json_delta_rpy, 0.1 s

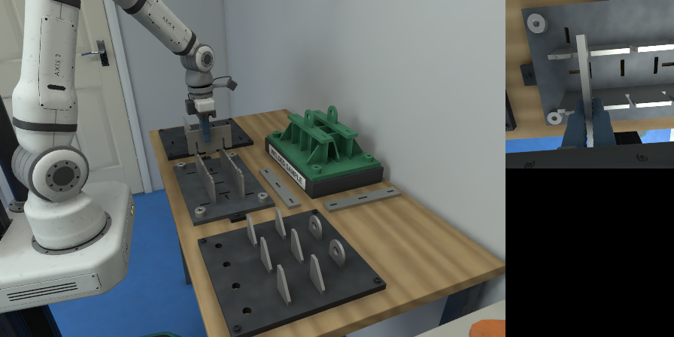R 393 243 123, 0 0 -100, 14 -99 0, 6. Base. Camera 337 -709 527, 17 86 -48, 98 -22 -3

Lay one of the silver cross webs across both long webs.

{"arm": {"grip": 0.00}}
